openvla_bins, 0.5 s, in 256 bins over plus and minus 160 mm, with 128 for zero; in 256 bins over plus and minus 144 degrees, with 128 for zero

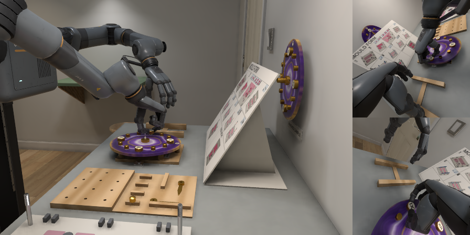R -80 51 944, 0 97 23, 83 -13 55, 7, tips 16 29 107, 25 61 110, 6 45 63, -13 42 57. L -72 -56 1081, -1 97 25, -68 -19 71, 82, tips 17 3 124, 28 -96 124, 6 -96 125, -17 -96 121. Base. Camera 313, 0 -97 -25

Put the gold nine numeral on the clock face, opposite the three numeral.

129 130 128 128 128 128 0 128 128 128 128 128 128 128 128 128 128 128 128 128 128 128 128 128 128 199 154 112 128 129 119 126 128 121 128 128 125 128 128 128 128
